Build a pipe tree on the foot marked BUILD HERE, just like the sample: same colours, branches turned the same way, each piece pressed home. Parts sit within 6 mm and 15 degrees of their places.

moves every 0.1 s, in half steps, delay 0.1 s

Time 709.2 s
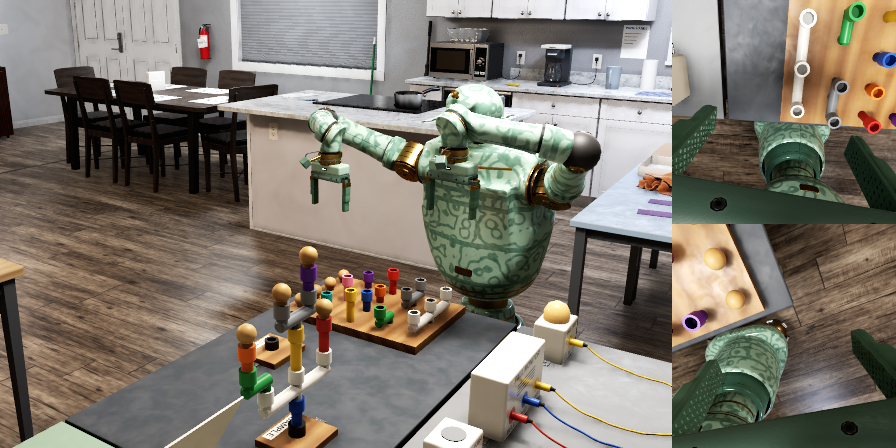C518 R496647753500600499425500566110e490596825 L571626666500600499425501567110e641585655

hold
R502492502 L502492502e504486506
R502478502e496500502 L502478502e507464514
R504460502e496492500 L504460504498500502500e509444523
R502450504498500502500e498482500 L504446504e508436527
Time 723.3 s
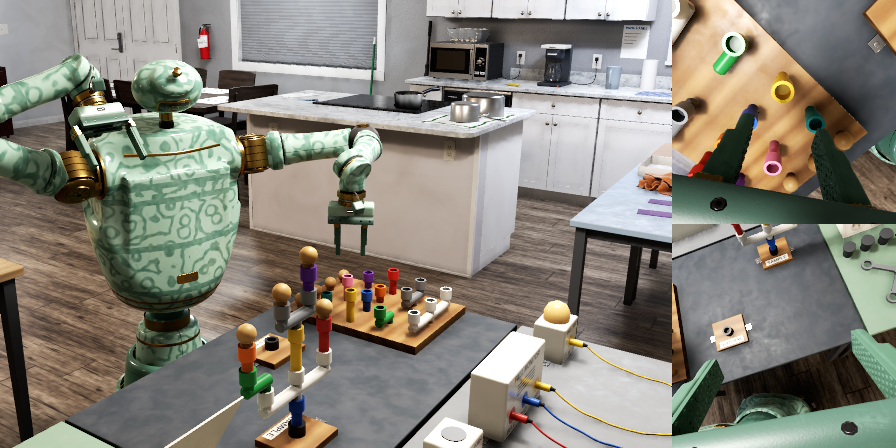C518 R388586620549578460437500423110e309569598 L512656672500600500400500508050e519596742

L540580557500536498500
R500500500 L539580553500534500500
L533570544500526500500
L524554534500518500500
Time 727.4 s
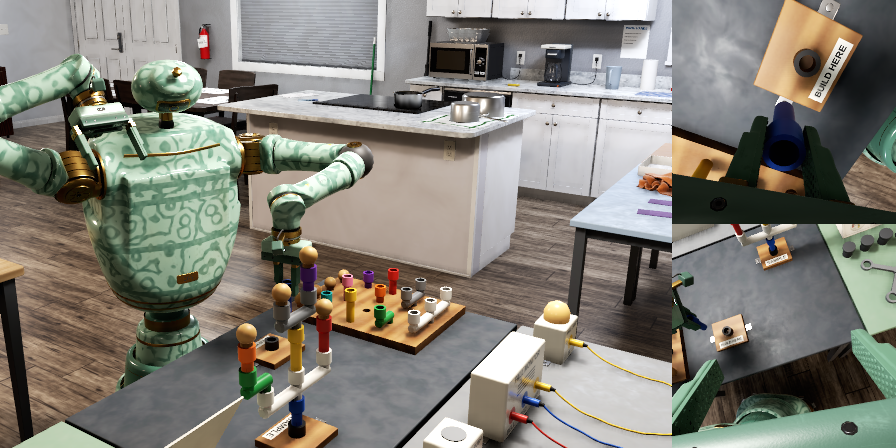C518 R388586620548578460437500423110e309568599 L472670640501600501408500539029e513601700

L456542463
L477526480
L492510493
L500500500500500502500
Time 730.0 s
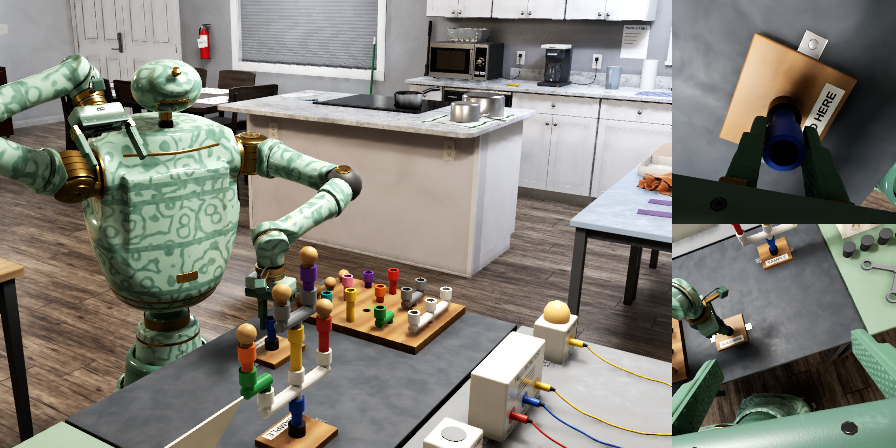C518 R387586621549578460437500423110e309568599 L465688633501600499408501539029e506614689

hold
L502512500
L502502500
L502498500
L502496500
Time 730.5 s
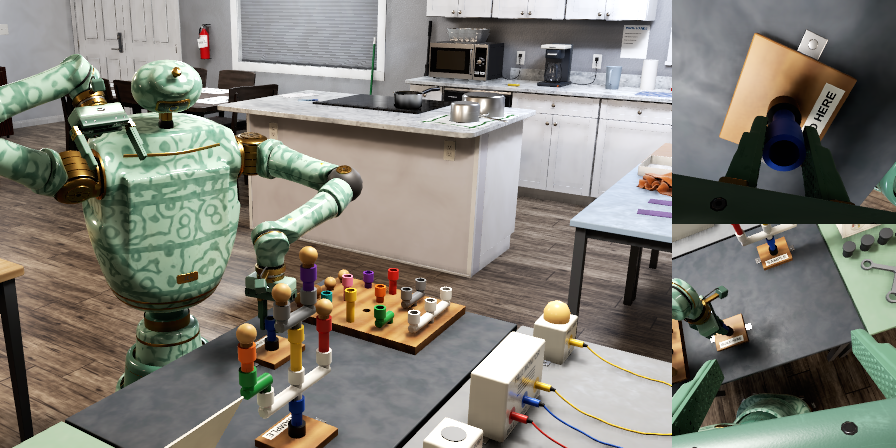C518 R387586620549578460437500423110e309569599 L465688633500600499408501539029e507614689

L502494500
hold
hold
L500500500500500500500
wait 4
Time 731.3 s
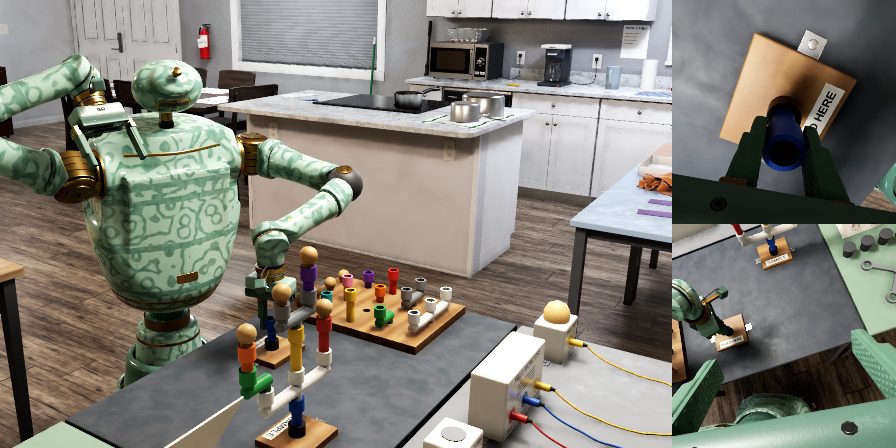C518 R388586620549578460437500423110e309568599 L465688633500600499408501539029e507614689

hold
hold
hold
L500500500500500500521
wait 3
L500492502
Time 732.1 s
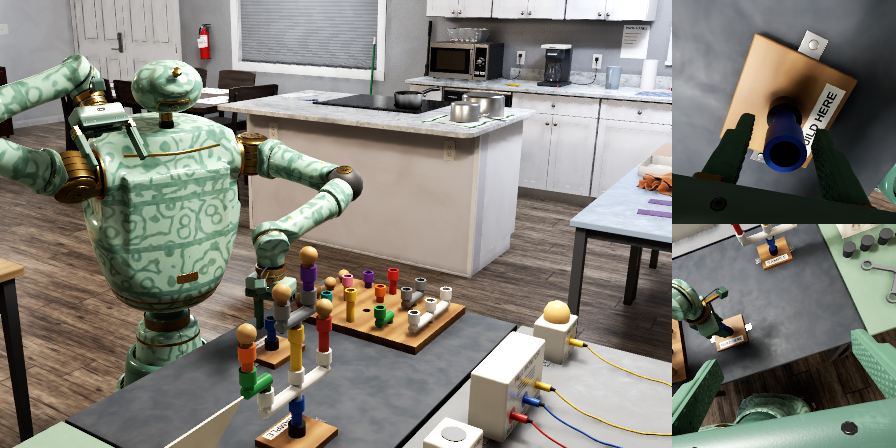C518 R388586620549578460437500423110e309569599 L465688633500600499408501539050e507614689

L502464502502498500500
L508432503502496500500
L524410508500490500500
L543408515500484500500
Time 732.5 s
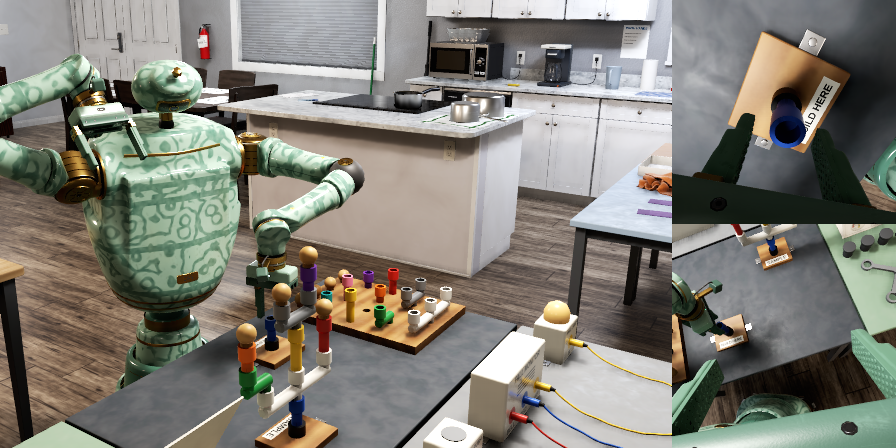C518 R388586620549578460437500423110e309569599 L467679633500600500407500537050e507609689

L567420524500480500500
L584440532500480500500
L596460536502480500500
L602474539502480500500
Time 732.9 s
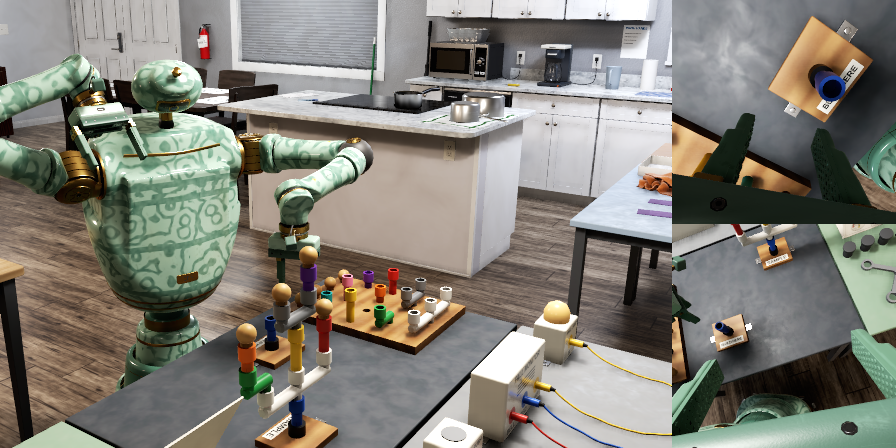C518 R388586620549578460437500423110e309569599 L481664638500600499403500524050e513598700

L606488539500480500500
L608496539500480500500
L606504541502480500500
L606508539502480498500
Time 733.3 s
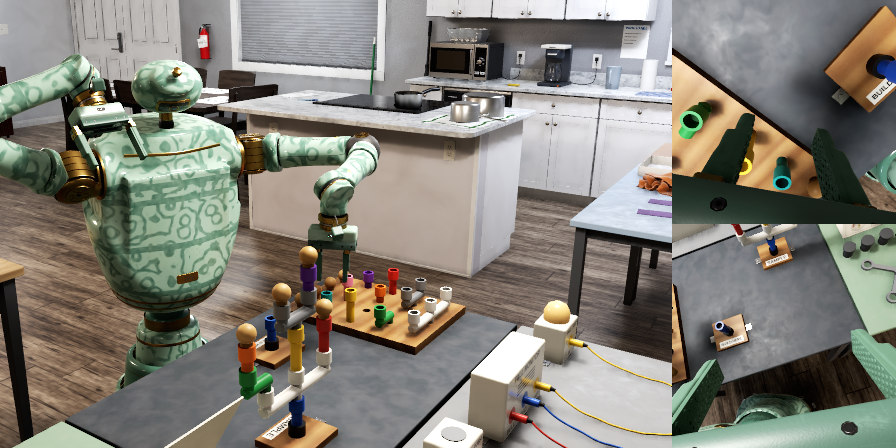C518 R388586620549578460437500423110e309569599 L503661647499600500400499509050e518597715

L604514539500480498500
L604516539500480498500
L604520539500480498500
L604524539500478498500
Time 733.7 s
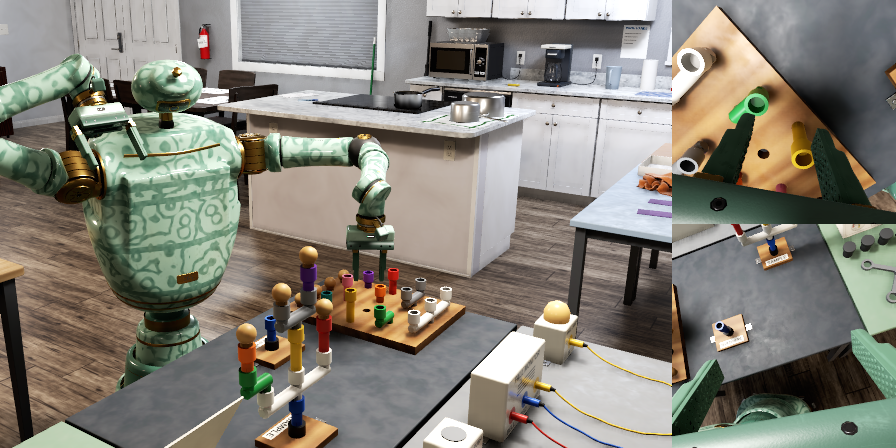C518 R388586620549578460437500423110e309569599 L525664655500600500400500495050e520600725

L602528539500478500500
L602530539500480500500
L600532537500480498500
L594534534500482498500
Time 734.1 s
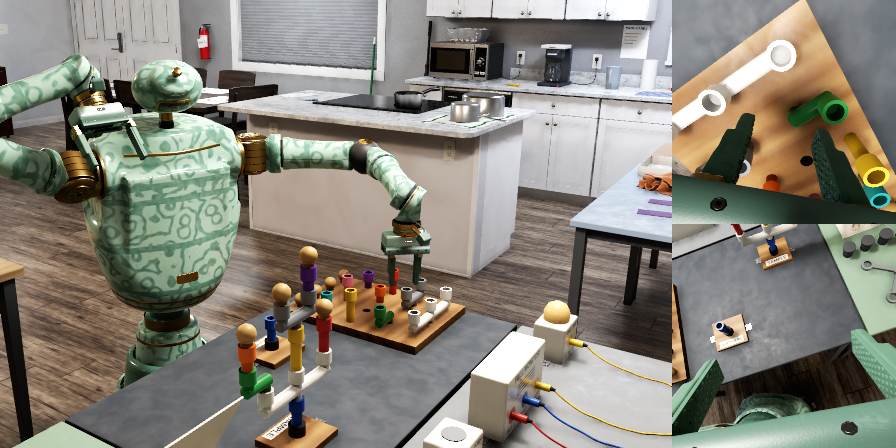C518 R388586620549578460437500423110e309569599 L546670663499600500402499480050e520604729

L578532527500486498500
L557528522500490498500
L529516510
hold
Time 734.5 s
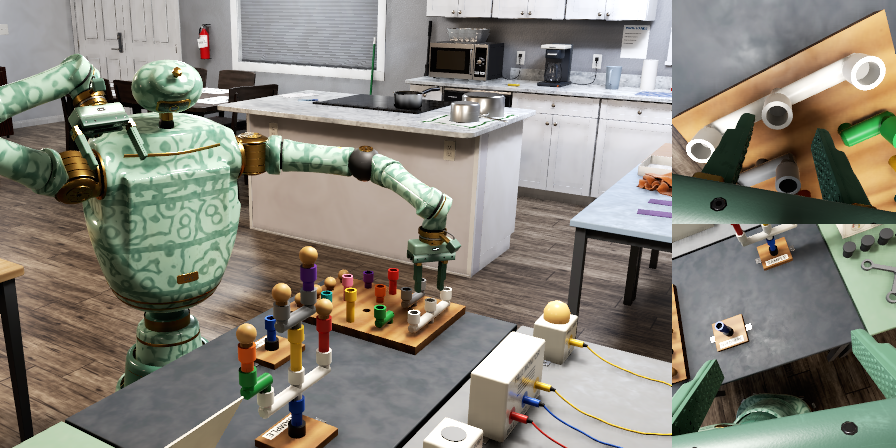C518 R388586620549578460437500423110e309569599 L561677669499600500405499470050e520608726

L500500500
hold
hold
L500504500
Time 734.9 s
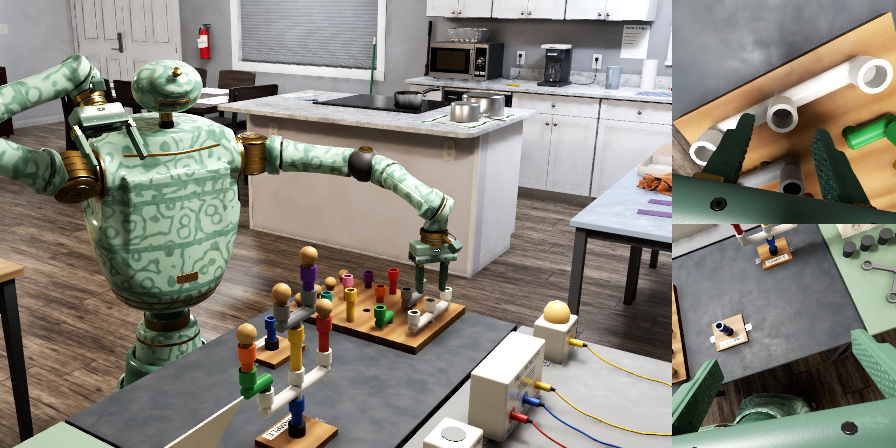C518 R388586620549578460437500423110e309569599 L562677669500600500404500470050e520609726

L500524500
L500546502498502500500e498514494
L500556502
L500554502
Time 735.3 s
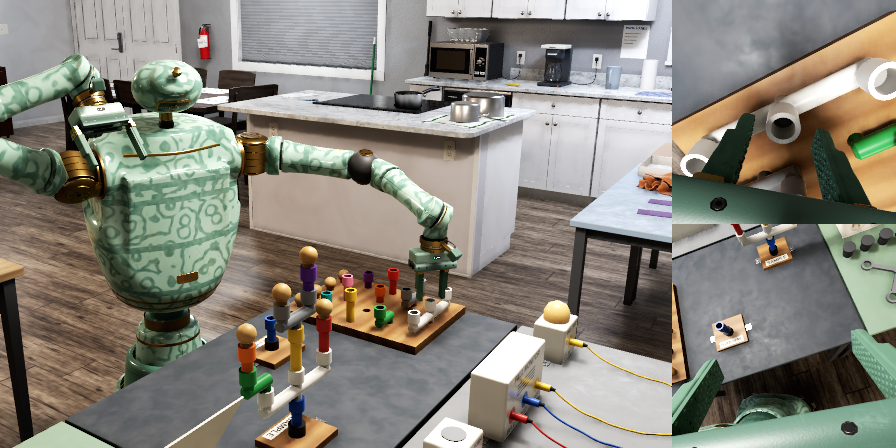C518 R388586620549578460437500423110e309568599 L562683669500600500404500471050e519610725

L500534500
hold
hold
L498498502500500500460
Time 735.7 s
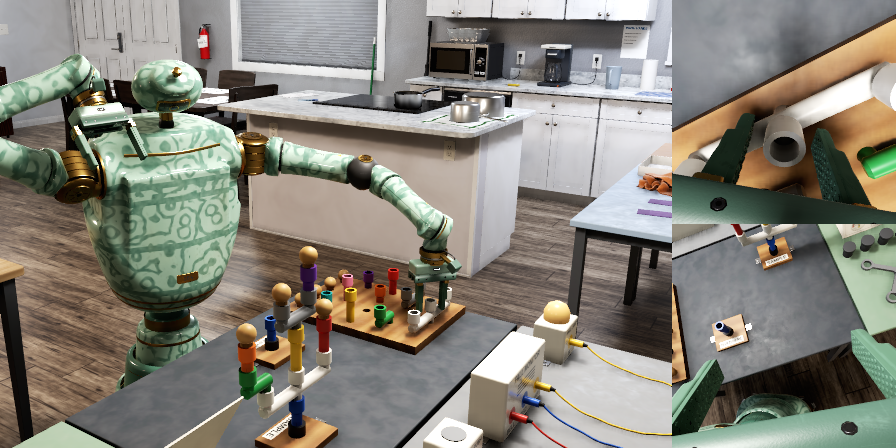C518 R388586620549578460437500423110e309568599 L562689669500600500404500471050e519614723

L500498502500500500460
L500498500500500500471
hold
L498494500
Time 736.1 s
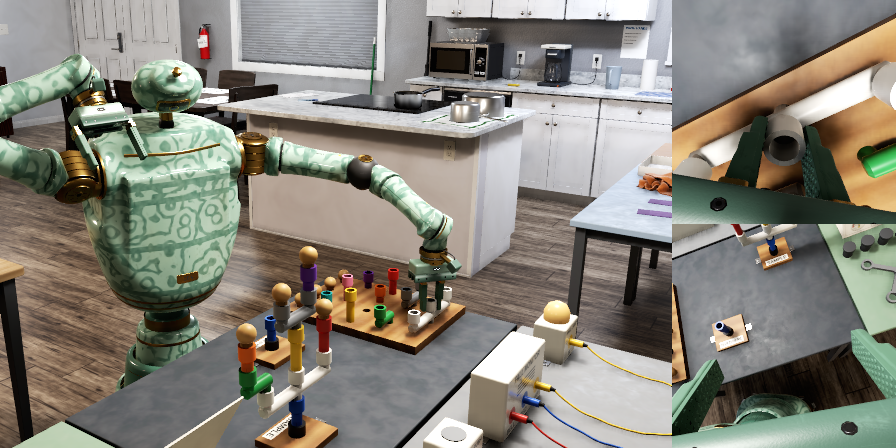C518 R388586620549578460437500423110e309568599 L562689669500600500404500471030e519614723

L500470500
L496440500
L480414493
L459408485
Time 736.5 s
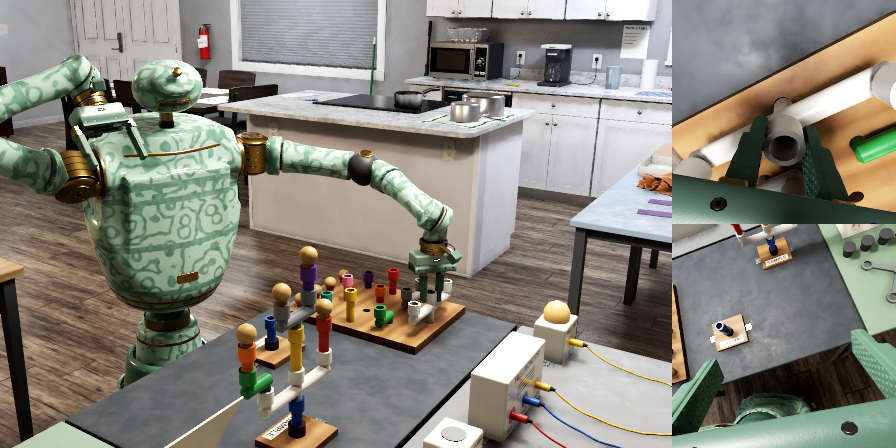C518 R388586620549578460437500423110e309568599 L561681669500600500404500471030e519611725

L435418476
L416434468
L404452466e500466506
L398464463
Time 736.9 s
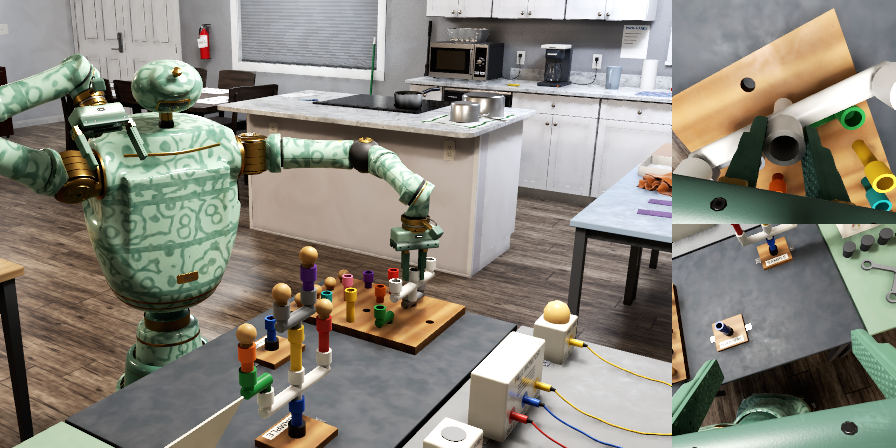C518 R388586620548578460437500423110e309568599 L547666663501600499404500471030e520603730

L396472463
L394480461
L392486461502500502500
L390488461
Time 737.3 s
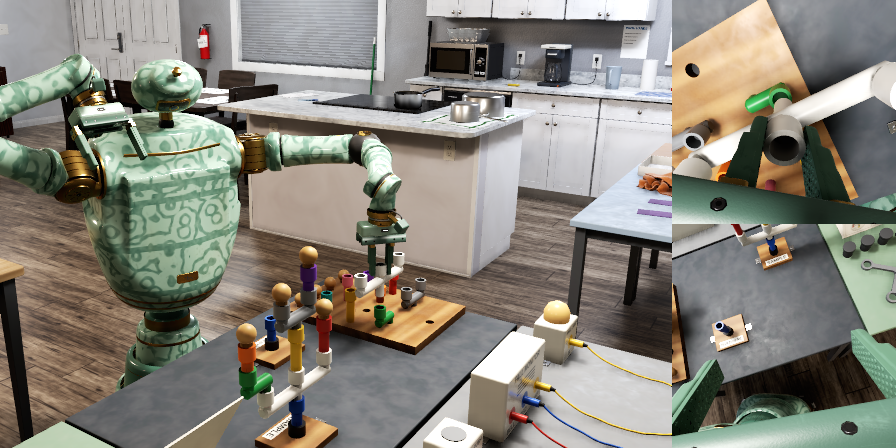C518 R388586620548578460437500423110e309568599 L526661656501600499404500471030e520598728

L390492461
L392496461
L394498461
L392500461
